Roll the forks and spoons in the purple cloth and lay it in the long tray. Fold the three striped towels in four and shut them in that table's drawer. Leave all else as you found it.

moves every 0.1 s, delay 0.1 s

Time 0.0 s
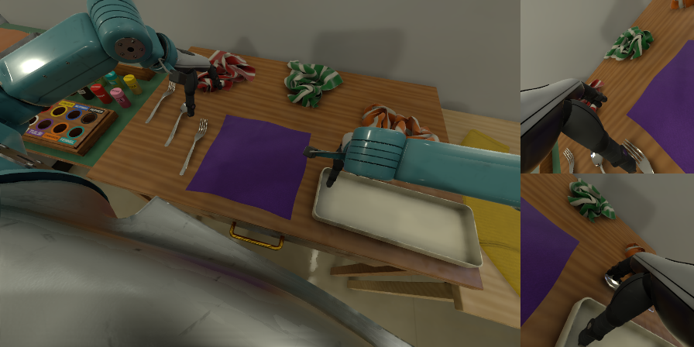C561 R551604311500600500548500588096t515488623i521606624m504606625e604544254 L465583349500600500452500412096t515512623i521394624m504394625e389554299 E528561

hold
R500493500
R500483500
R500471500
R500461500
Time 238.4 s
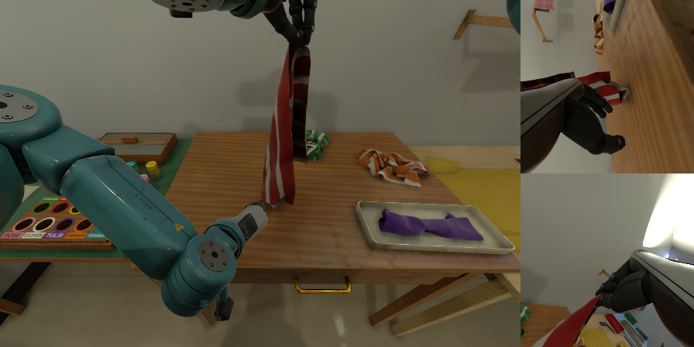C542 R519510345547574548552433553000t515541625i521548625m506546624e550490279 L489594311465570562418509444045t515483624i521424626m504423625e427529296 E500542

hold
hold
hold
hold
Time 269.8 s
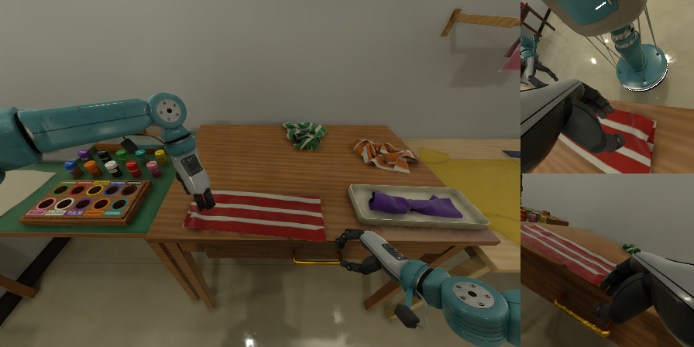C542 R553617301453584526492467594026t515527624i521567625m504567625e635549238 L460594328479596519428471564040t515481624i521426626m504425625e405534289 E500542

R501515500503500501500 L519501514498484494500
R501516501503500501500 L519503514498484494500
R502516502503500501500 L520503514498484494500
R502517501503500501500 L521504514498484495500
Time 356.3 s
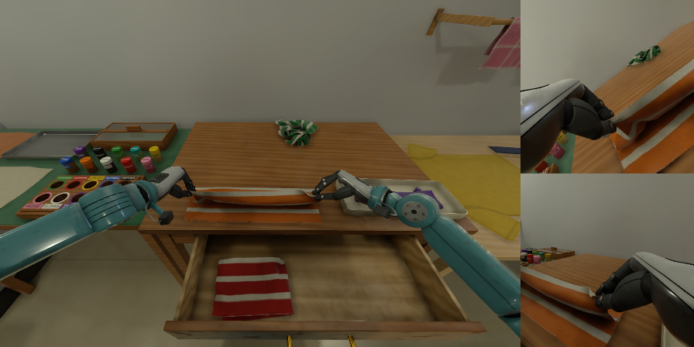C542 R543603337427566515487465593000t515539626i522550626m506551625e612591244 L451603340523590537487541410000t511458624i521453625m504449627e380572253 E500542

R499520488503501499500 L500521489503500500500
R499520489503501499500 L500521490504500500500
R500516492503500500500 L499518492e500507490
R500511495 L499512495502500500500e500503494
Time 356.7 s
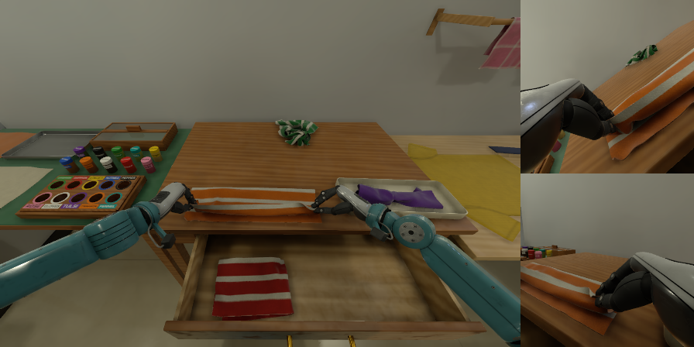C542 R543611332427566519488461591000t515539626i522550626m506551625e612594237 L451611335524588542487545412000t511458624i521453625m504449627e380577247 E500542

R500506498 L500506498
hold
hold
hold
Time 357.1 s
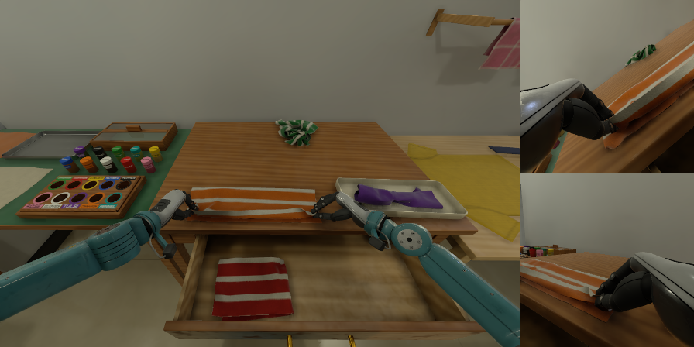C542 R543614331427566520488460591000t515539626i522550626m506551625e612594235 L451615333524587543487547413000t511458624i521453625m504449627e380578246 E500542

L500500500
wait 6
Rt503534484
Rt502524489i497487493m499496496 Lt506481491i499510495m501508494
Rt501505496i499504500m499506499 Lt504499498i500493501m500494499
Rt501492499i500507499m498512500 Lt504511500i500484501m500488498
Rt501489499i503514500m499513501 Lt504514501i500483501m500489498
Rt500488501i502513500 Lt503514502i499486500m500491499
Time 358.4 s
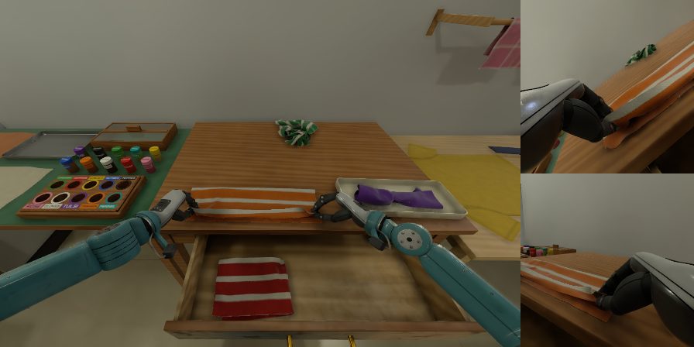C542 R543614331427566519488460591001t515539624i520554625m505556624e612594235 L451615333524587543487547413000t513460623i522446625m504443626e380578246 E500542

Rt500495500i501507500m500503500 Lt500506501i500495500m500496500
Ri500501500 Lt500501500m500499500
Li500502500
R500499500 Lt500499500
L500499500
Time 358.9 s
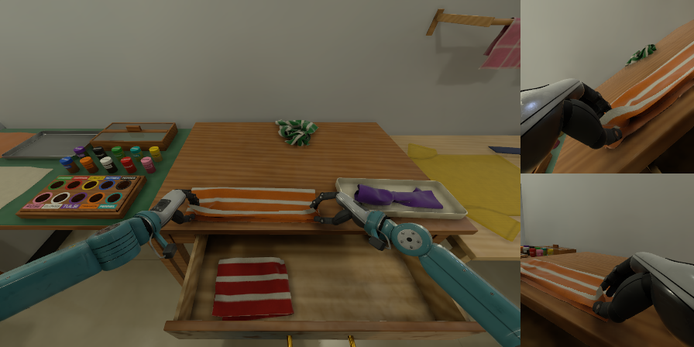C542 R543614331427566520488460591021t516529624i521565625m504565625e612594235 L451615333524587543487547413021t515471624i521435625m504435625e380578246 E500542

R500499500t500502500i500499500
R500499500t500506499i500496499m500498499
Rt500508498i500495498m500497499 L500499501
Ri500496499
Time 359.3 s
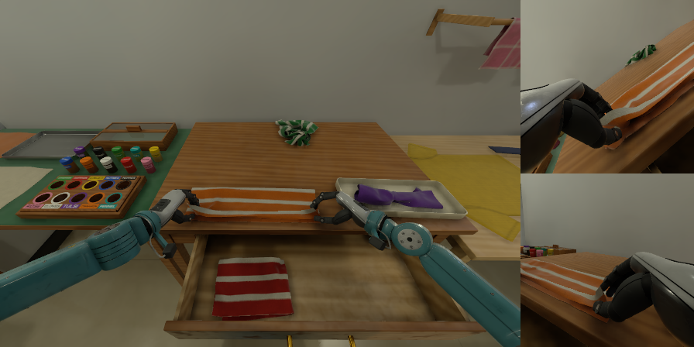C542 R543614331427566519488460591018t516531624i521563625m504564625e612594235 L451614333524587543487547413021t515471624i521436625m504435625e380577246 E500542

Rt500502500i500499500m500499500
Rt500499501i500501501
Rt500497501
Rm500500501
Rt500498501 L500499499
R503497499t500498501i500501501 L499497498
R506494499 L498493496
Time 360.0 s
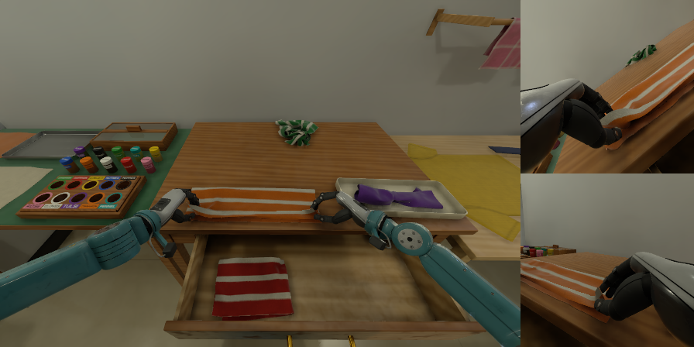C542 R543614331427566520488460591013t515534623i521561625m504562625e612594235 L451614334524587543487547413021t515471624i521436625m504435625e380577246 E500542

R509491498499499499500t500496500i500503500m500502500 L497489495499501500500
R510488498497498498500 L497486496497503500500
R510485499496497497500i500502500m500502500 L496484497495504501500
R510484500495497496500 L497484497494504501500
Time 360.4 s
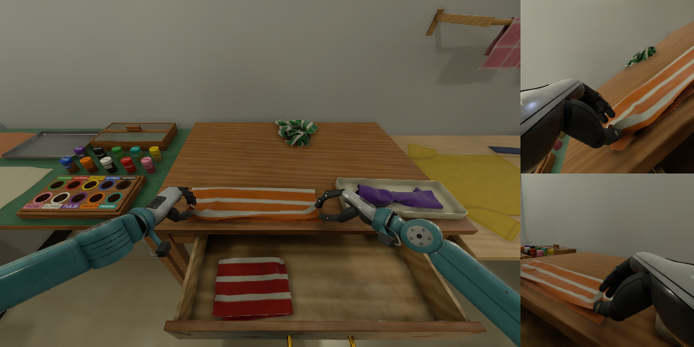C542 R546610330428567517486462591018t515530624i521563625m504563625e615591235 L450610332524588541485545412020t515471624i521436625m504435625e377573245 E500542

R509484501494497496500 L497484497494505501500
R507484501495497496500 L497485498494505501500
R505487500496497497500 L498488500495504501500
R503490500497498498500 L499492501497502501500
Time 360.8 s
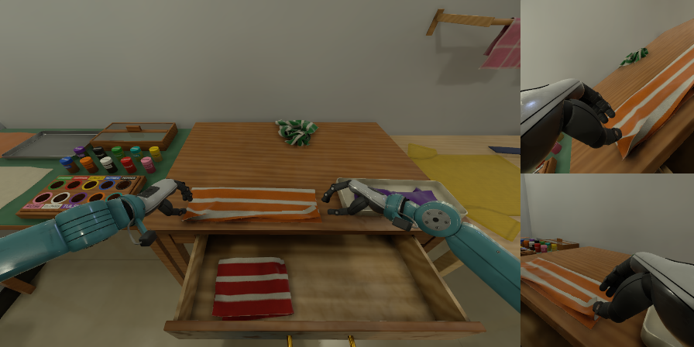C542 R550604330431572509480469593020t515529624i521564625m504564625e620585239 L449603330525591532479537410020t515471624i521436625m504435625e374565247 E500542

R502495500498499499500 L500496500498501500500
hold
hold
hold
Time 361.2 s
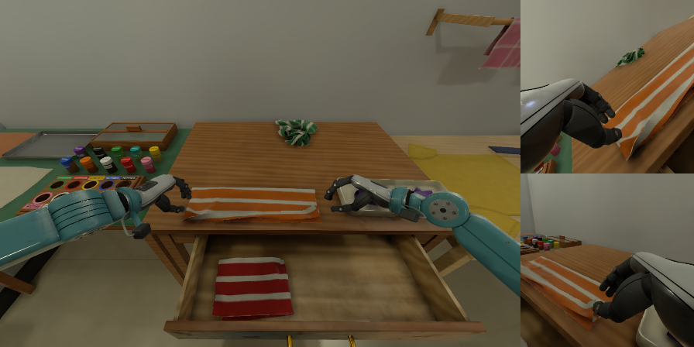C542 R551601330433574505478473594020t515529624i521564625m504564625e621583241 L449601330525593528477534409020t515471624i521436625m504435625e374563248 E500542

hold
R499500500499503499500t500498500i500502500m500502500 L500500501499500501500t500503500i500497500m500497500
R499500500497507498500 L501500501498499502500
R499500500495511498500 L501500500497498502500
R498501500494514498500 L502501500497498502500
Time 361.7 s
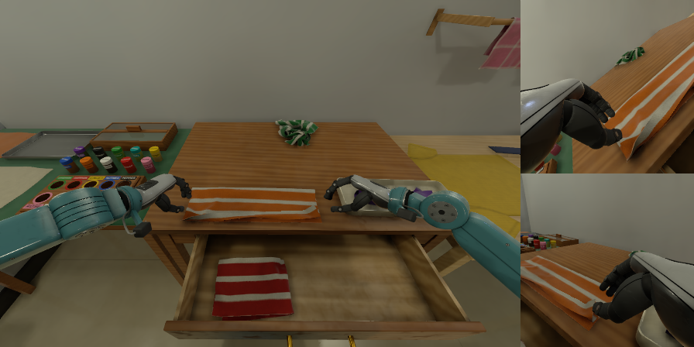C542 R551601330434575507482475595023t515528624i521566625m504566625e621583240 L449601330524593527477532408025t515473624i521434625m504433625e374563249 E500542

R497500500493515497500 L503501501497498503500
R497500500493516497500 L503501501496498503500
R497500501493517497500 L503501500496498503500
R496501501493516497500 L502502500496498503500
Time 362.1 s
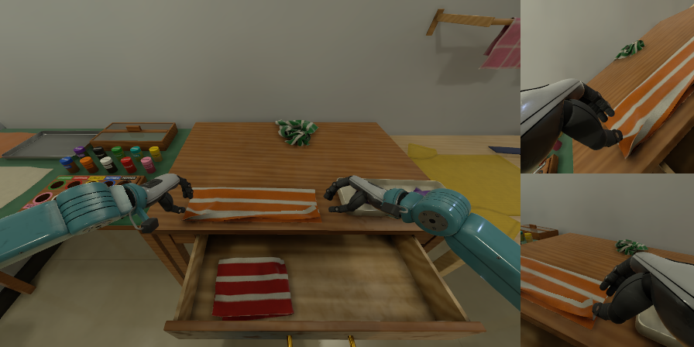C542 R550602330439578513502484599024t515527624i521566625m504566625e619586240 L450602330520595523479527406026t515474624i521433625m504432625e376565252 E500542

R496501501493516496500 L503502501496498503500
R496502501493516496500 L503502501496498503500
R496502501494516497500 L503503501496498503500
R495502501494516497500 L503503500496498503500
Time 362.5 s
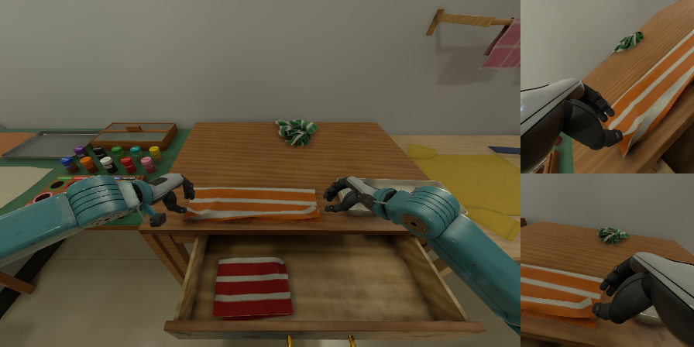C542 R549602331447582519525494597024t515527624i521566625m504566625e612592245 L450603330515597518480521404026t515474624i521433625m504432625e378566256 E500542

R495503501493516496500 L504503501496498503500
R495502502493516496500 L504503501496498503500
R495502502493516497500 L503504501496498503500
R494503502493516497500 L503504500496498503500
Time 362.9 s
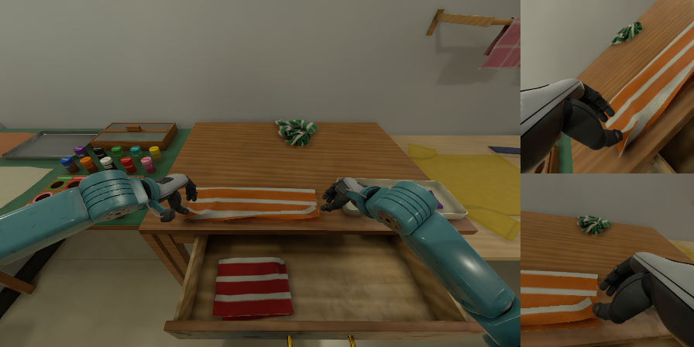C542 R547603332456587523547501588024t515527624i521566625m504566625e603596252 L452604331510599512483514403026t515474624i521433625m504432625e381567260 E500542

R494504502493515496500 L504504500496498503500
R494504502493515496500 L504505500496498503500
R493506503493516497500 L504507500496498503500
R492508504493516497500 L504508500496498503500
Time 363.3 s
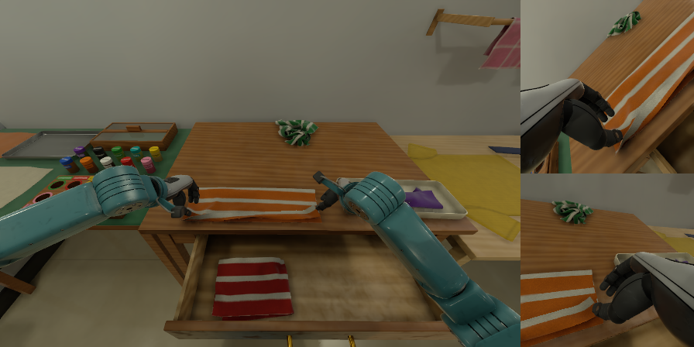C542 R545605332465591523566507575024t515527624i521566625m504566625e592598260 L453606330506600507485507401026t515474624i521433625m504432625e385569264 E500542

R490509504493515497500e481494521 L505510500496498503500
R491510503493514497500e504474530 L504511500497498503500
R496514501495511497500e512475523 L502514500498498502500
R500516500497507498500e506490508 L501516500
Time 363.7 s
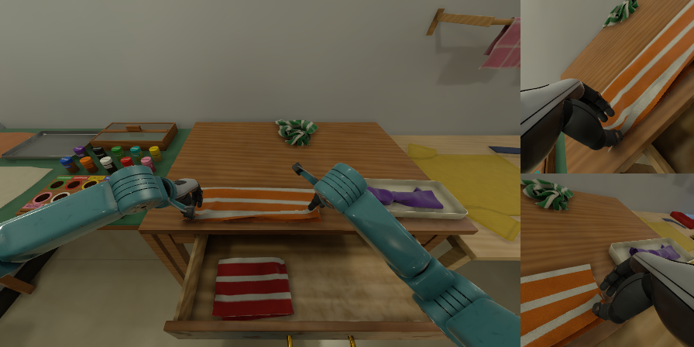C542 R542609334473594520581511557024t515527624i521566625m504566625e586594269 L455610330501600501488501401026t515474624i521433625m504432625e388571267 E500542

R499514499 L500514499499500500500
R499510500 L500510500
hold
R500502500
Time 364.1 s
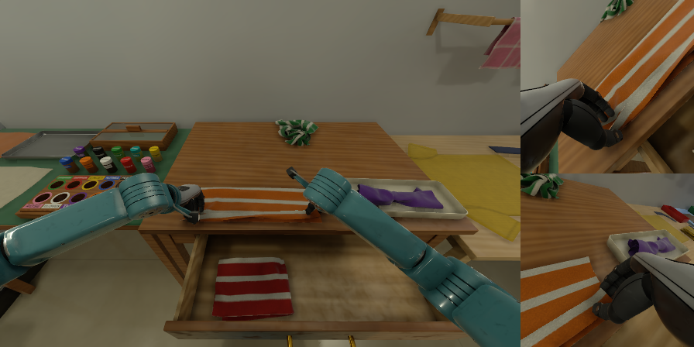C542 R542614334476595519585510552024t515527624i521566625m504566625e587592271 L455615330500600500489500401026t515474624i521433625m504432625e389573267 E500542

hold
hold
Rt500502500i500497500m500497500 Lt500496500i500503500m500502500
Rt500504500i500495500m500495500 Lt500494500i500505500m500505500
Ri500495500m500495500 L500501500t500494500i500505500
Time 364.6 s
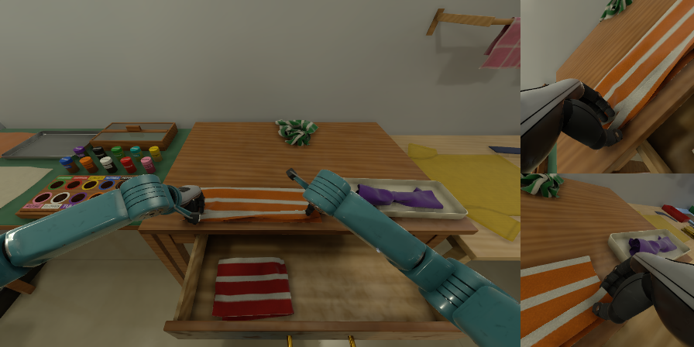C542 R542615334476595519585511552022t515528624i521565625m504565625e587592271 L455616330500600500489500401023t515472625i521435625m504433625e389573267 E500542

Rt500504500i500494500m500495500 Lt500495500i500505500m500505500
Ri500495500m500495500 Lt500495500i500505500m500505500
Rt500503501i500494500m500495500 Lt500496500i500505500m500505500
Rt500503501i500494500m500495500 Lt500495500i500506500m500505500
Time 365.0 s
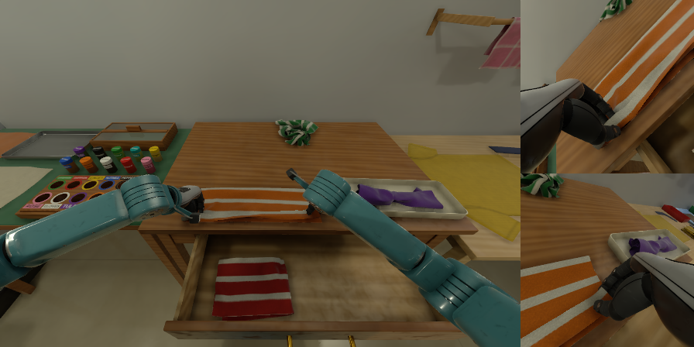C542 R542615334476595519585511552011t515533624i521558626m504558625e587592271 L455616330500600500489500401010t515465625i521441626m504440625e389573267 E500542

Rt500504500i500494500m500495500 Lt500495500i500506500m500505500
Rt500506500i500495500m500495500 Lt500495500i500506500m500505500
Rt500506500i500493499m500494500 Lt500495500i500506499m500505500
Rt500506500m500494500 Lt500494500i500507499m500505500
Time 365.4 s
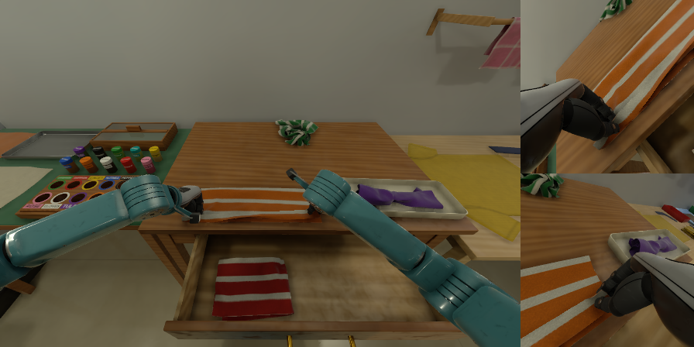C542 R542615334476595519585511552000t515537625i521552626m504552626e587592271 L455616330500600500489500401000t515461625i521447626m504446626e389573267 E500542

Rt500508499 Lt500493499m500506499
Rt501510497i499494498m500497498 Lt500497499m500507499
Rt502521492i498486495m501493496 Lt501485494i498510496m501505497
Rt504531486i497479490m501490494 Lt502473489i497517492m501508495
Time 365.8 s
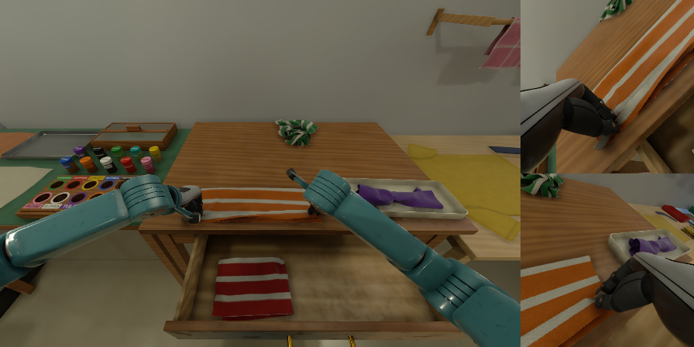C542 R542615334476595519585511552000t515538626i522551626m504549626e587592271 L455616330500600500489500401000t515462626i522449626m503450626e389573267 E500542

Rt505534484i497477489m501489494 Lt504463483i497522489m501510493
R499500500t505533484 Lm501510494
Ri497480490
R499499500i497481490
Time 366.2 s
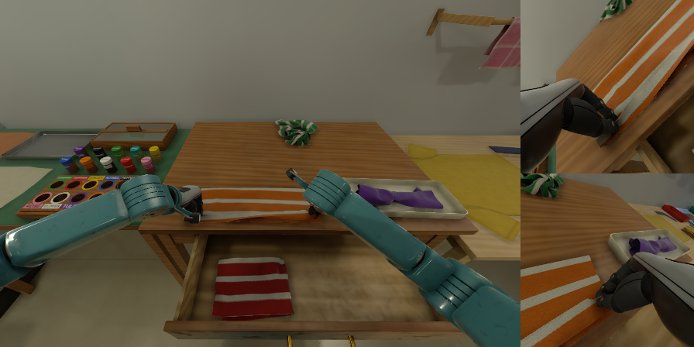C542 R541615334476595519585511552000t513540625i521547625m504549626e587592271 L455616330500600500489500401000t515459625i522449626m503454623e389573267 E500542

R499499500 Lt504467484m502506497
R499499500
hold
R499500501
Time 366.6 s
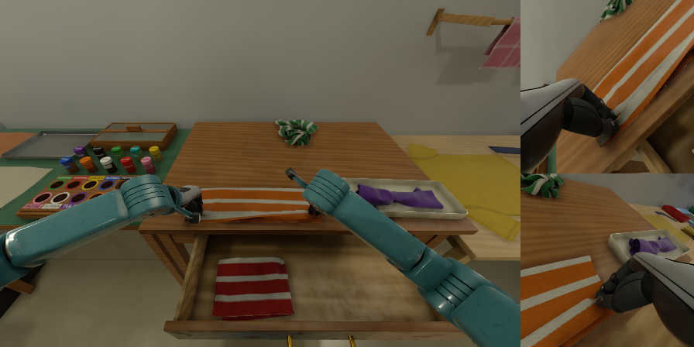C542 R541615334476595519585511552000t514540625i522546624m504549626e587592271 L455616330500600500489500401000t515458625i522449626m505453624e389573267 E500542

hold
hold
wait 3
R500498499501497501500 L500498500
R501495498502494502500 L500495501
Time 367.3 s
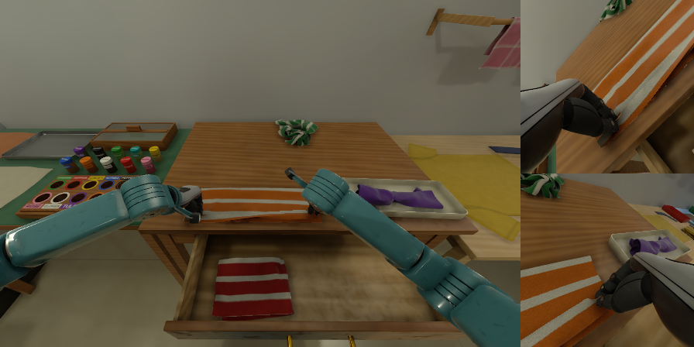C542 R541615334476595519585511552000t514540625i522546624m504549626e586592271 L455616330500600500489500401000t515458625i522449626m505453624e389573267 E500542

R502492498504491503500 L500491502
R501491499505488504500 L500489502
R501491498505486505500 L500488502
R502490498505486505500 L500488503e500492505
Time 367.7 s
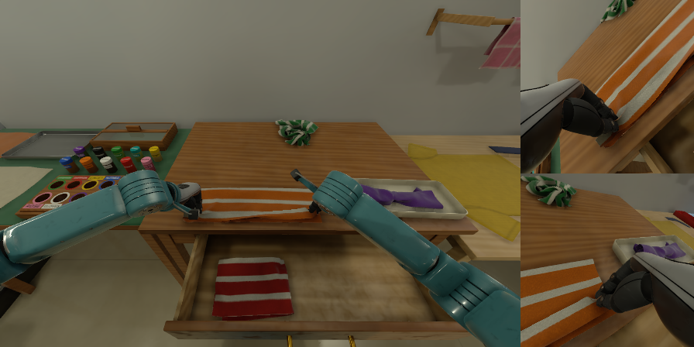C542 R541612333470593521577511563000t513540625i522546624m504549626e592591268 L455613331500600500489500401000t515458625i522449626m505453624e389572268 E500542

R502490498504486505500 L500488503
R501490499504487505500 L500489503
R501492499504490504500 L500492501
R501496499503493502500m501488493 L500494501
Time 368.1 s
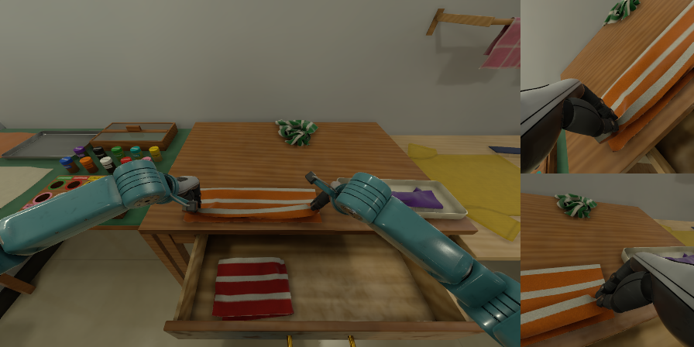C542 R541607333459589520562511578000t513540625i521546624m504550626e600590264 L455608332500600500489500401000t515458625i522449626m505453624e389569269 E500542

hold
R500499500500499501500
hold
Rm503489494
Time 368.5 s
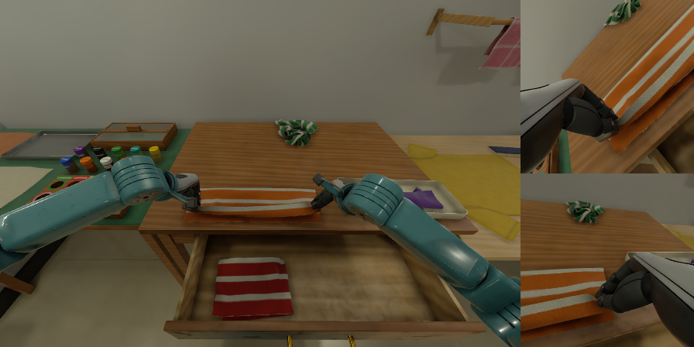C542 R541606332456588519557510582000t513541625i521546624m502549626e603589262 L455607332500600500489500401000t515458625i522449626m505453624e389569270 E500542

hold
L500500500
hold
hold
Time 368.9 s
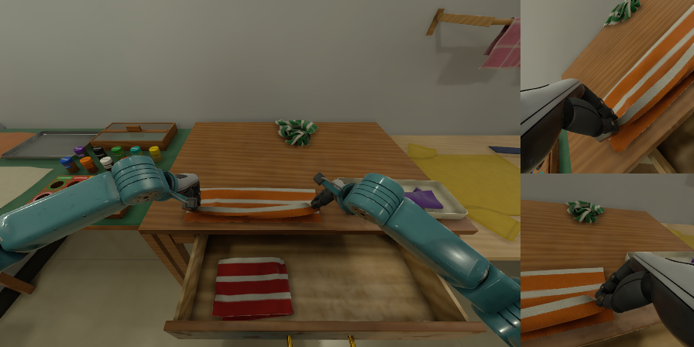C542 R541606332456588519557511582000t514541625i522546624m508550626e603589262 L455607332500600500489500401000t515458625i522449626m505453624e389569270 E500542

hold
R500496502502497500500 L500496503501500500500
R501492505504493501500 L500491506502500499500
R502487509505489502500 L500485509503500498500
R502484512507487503500e516488497 L500483512503500497500
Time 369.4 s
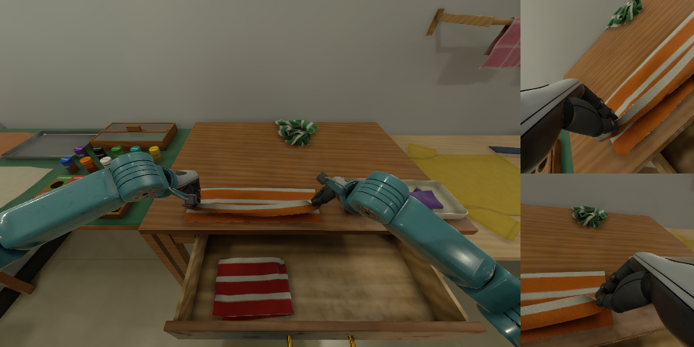C542 R541604334454587519551508586000t514541625i522546624m508550626e604588261 L455604334501600502489502401000t515458625i522449626m505453624e390568270 E500542

R502483514508485503500 L500482515504500496500
R502484515508485503500 L500482517505500496500
R502483517508485503500 L500482517505500497500
R502483518508486503500 L500483518505500497500
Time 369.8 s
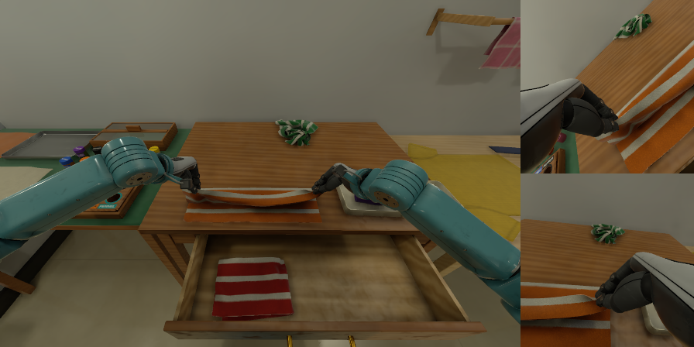C542 R542597340447583518532500595000t514541625i522546624m508550626e610583261 L455596340506599508489508401000t515458625i522449626m506453624e390566271 E500542

R502484520509487503500 L500484520506500498500
R501484522509487503500 L500484521507500499500
R501485524509487503500 L500484522507500499500
R501487524509488503500 L500486523507500499500
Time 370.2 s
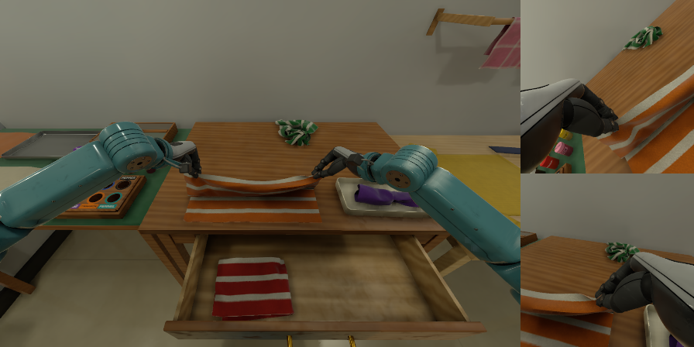C542 R542589348440578516513489599000t514541625i522546624m508550626e612579262 L455589349509598516489517402000t515458625i522449626m506453624e391565274 E500542

R500490525510489502500 L500490524507500499500
R500493525510491502500 L500493524507500500500e506498506
R501495526510493501500 L499495525508500500500e506498506
R501496525510494500500 L500497525508500499500
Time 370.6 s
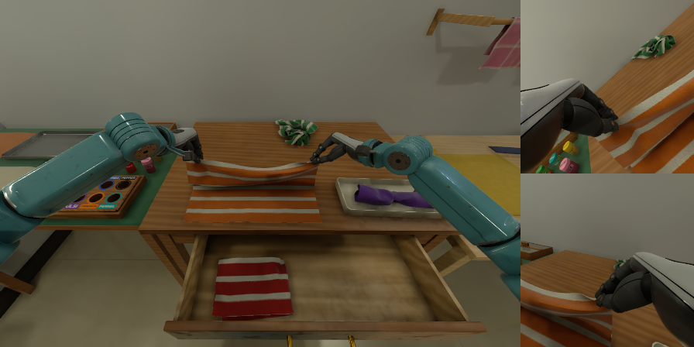C542 R542585359435574517498476597000t514540625i522546624m508550626e610577266 L455585360510596526489527404000t515458625i522449626m506453624e394564277 E500542

R500498520508496500500 L500499520506500499500
R500500514505497500500 L500500513504500499500
R501500507 L500499506
R501500502501500500500
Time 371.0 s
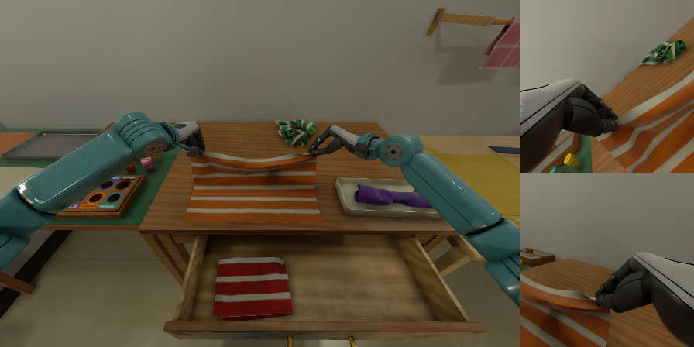C542 R542585367434572520492466594000t514540625i522546624m508550626e606577271 L455584367511594533490534407000t515458625i522449626m506453624e396565278 E500542

R500500500
L500500500
hold
hold
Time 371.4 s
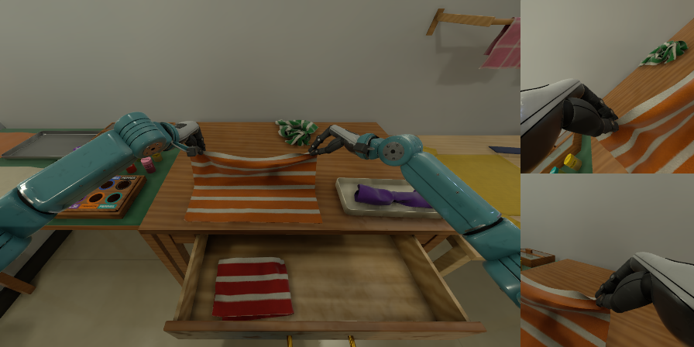C542 R542585367434572521493466594000t514540625i522546624m508550626e606577271 L455584368511594533490534407000t515458625i522449626m506453624e397565278 E500542

hold
R499500499
hold
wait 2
R500504497502500500500 L500504497502500500500
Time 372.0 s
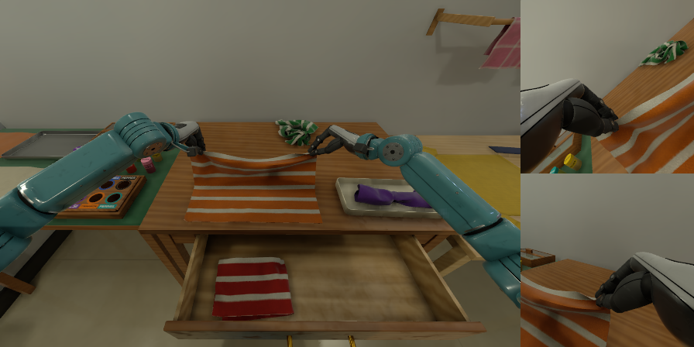C542 R542585367434572521493466594000t514540625i522546624m508550626e606577271 L455584368511594533490534407000t515458625i522449626m506453624e397565278 E500542

R500509493505500499500 L500509494504500500500
R500513489507500499500 L499514489507500500500
R500516486509501499500 L499516486508500499500
R500517484509501499500 L500517484508500499500
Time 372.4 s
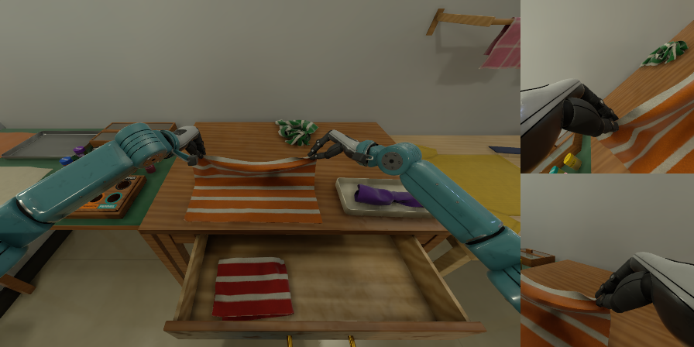C542 R542588365435571525493461592000t514540625i522546624m508550626e608579267 L455588365511592538490539409000t515458625i522449626m506453624e395568275 E500542

R499517483508500500500 L500517483508500499500
R500516483506500500500 L500517482507500499500
R500516482506500500500 L500516482506500499500
R499515482506500501500 L500516482506500499500
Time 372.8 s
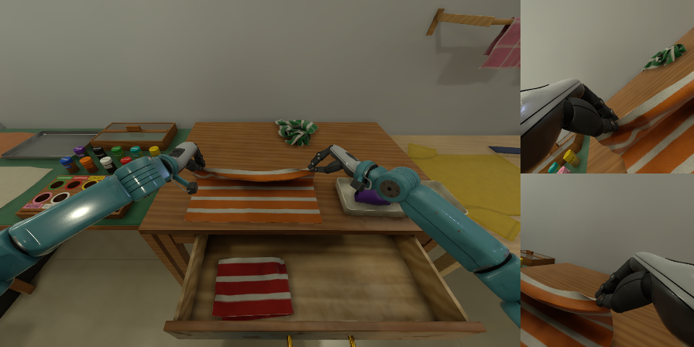C542 R542595358436569534493451587000t514540625i522546624m508550626e610585258 L455595359513587548490550414000t515458625i522449626m506453624e391575267 E500542

R499516482506500501500 L500516482506500500500
R500515482505500500500 L500516482505500500500e494509483
R500516482504499500500 L500515482504500499500
R500515482504499500500 L500515482504500499500
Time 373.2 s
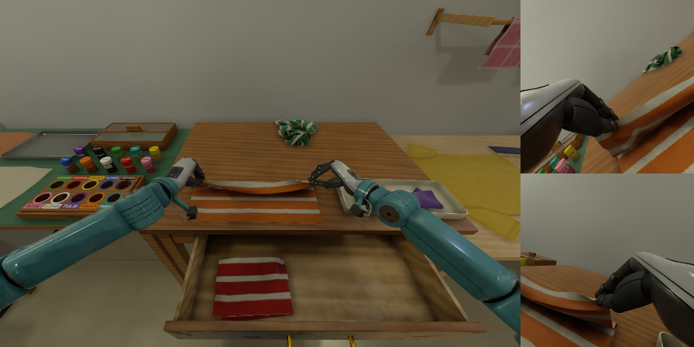C542 R542601350435565540494443582000t514541625i522546624m508549626e611590250 L455601351513582556491557418000t515458625i522448626m506453624e389580259 E500542

R500515481504500501500 L500515481504500500500
R500514481504500501500 L499514481504500500500
R499513481504500500500 L500513481504500500500
R500512481503500500500 L500512481503500500500
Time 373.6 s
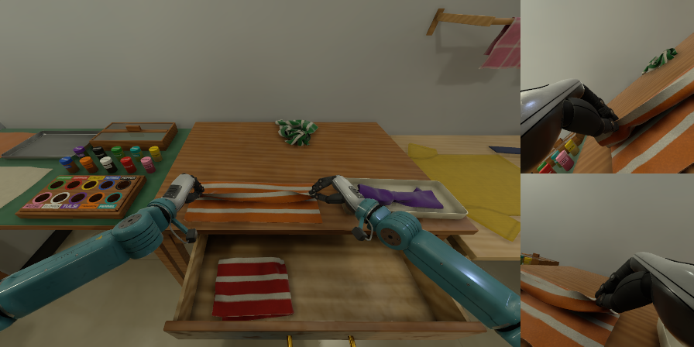C542 R542607343435562543494439579000t514541625i522546624m508549626e613592242 L455607343514579560491562422000t515458625i522448626m506453624e387584251 E500542

R500511480502500500500 L500512480503500500500
R500510479502500500500 L499511479503500499500
R499509480 L500510479503500499500
R499508484501500500500 L500507484502500500500
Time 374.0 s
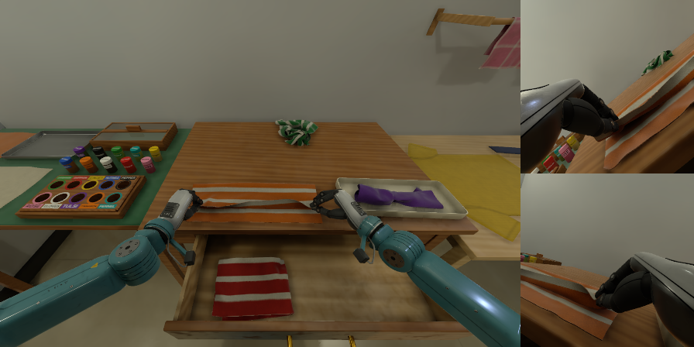C542 R542612334435560546494436576000t514540625i522546624m508549626e613594233 L455612335515576564492565425000t515458625i522448626m506453624e386587243 E500542

R500504489 L500504490e498500494
R500502495 L500502495e498498498
Le500499500
hold
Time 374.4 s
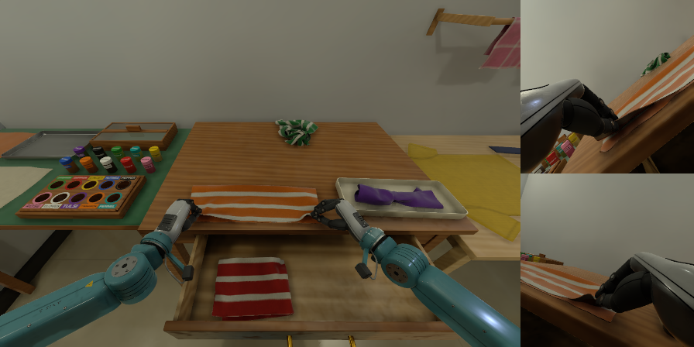C542 R542614329435560546494435576000t514540625i522546624m508549626e613595228 L455613330515574565492567426000t515458625i522448626m506453624e385588239 E500542

hold
hold
L500500500501500500500
R500500499
R501500498 L499501498
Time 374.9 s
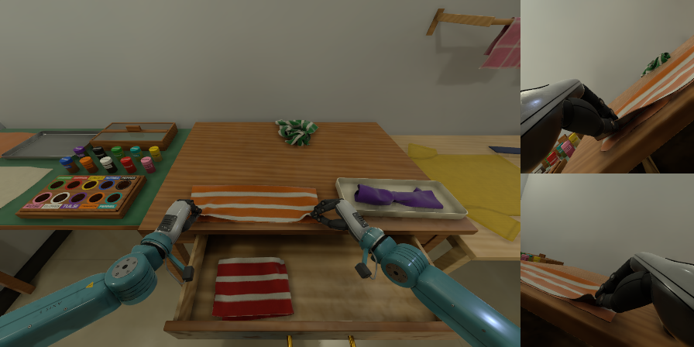C542 R542614329435560546494435576000t514540625i522546624m508549626e613595229 L455614330515574566492567426000t515458625i522448626m506453624e385588239 E500542

R502500497501500500500 L499501497
R503500497 L499500497
R502500497 L500500498
hold
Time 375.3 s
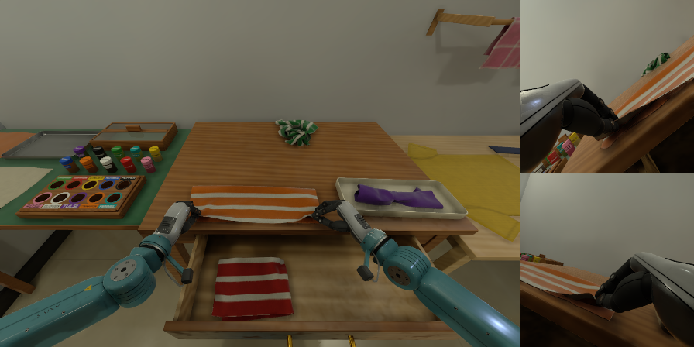C542 R543614328435560547494434575000t514540625i522546624m508549626e613594228 L455614329515574566492567426000t515458625i522448626m506453624e385588238 E500542

hold
hold
Rt504530486i497484492m497490494 Lt503470486i497521490m499506496
Rt503516493i499496497m497498497 Lt501485493i498510495m499498499
Rt502497498i500510501m499510499 Lt500504498i499495499m499488501
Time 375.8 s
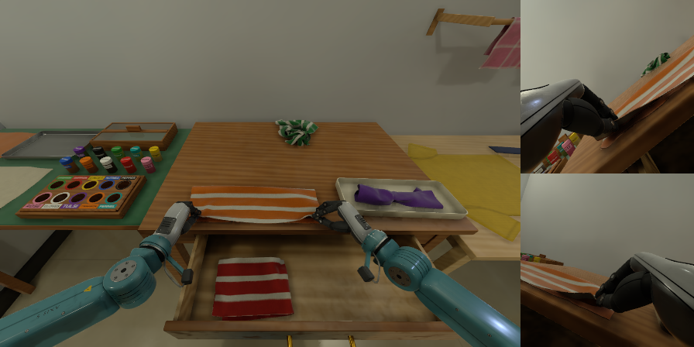C542 R543614328435560547494434575000t513541625i521546624m505550626e614594227 L455614329515574566492567426000t515458625i522448626m504453624e385588238 E500542

Rt502489500i500515502m500514501 Lt500512500i499492499m500484502
Rt502488500i499517501m500512500 Lt500514500i500488499m500485502
Ri499511500 Lt501512500i500490499m500490501
Rt500497500i500504499m500501499 Lt500504500i500496500m500497500
